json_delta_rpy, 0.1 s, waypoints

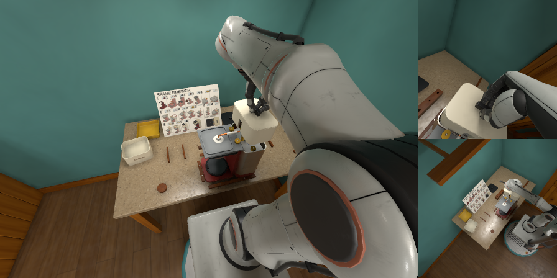R 450 -168 428, -1 0 -100, 1 -100 0, 8, tips 21 52 177, 34 80 178, 9 81 178, -14 61 80, -31 59 72. Base. Camera 15 138 827, 62 -15 -77, -24 -97 0

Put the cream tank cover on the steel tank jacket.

{"arm": {"position": {"x": 1.3, "y": -2.3, "z": -4.4}, "rotation": {"roll": -0.7, "pitch": -0.8, "yaw": -2.0}, "grip": 0.00, "thumb": {"thumb_x": 4.3, "thumb_y": 34.9, "thumb_z": -14.6}, "index": {"index_x": -4.1, "index_y": -18.4, "index_z": -7.1}, "middle": {"middle_x": -1.1, "middle_y": -15.0, "middle_z": -7.6}, "ring": {"ring_x": -0.2, "ring_y": 0.4, "ring_z": -0.3}, "little": {"little_x": 0.8, "little_y": -0.5, "little_z": 0.4}}, "base": {"forward": 0.0, "left": -0.3, "turn_left": 0.0}}
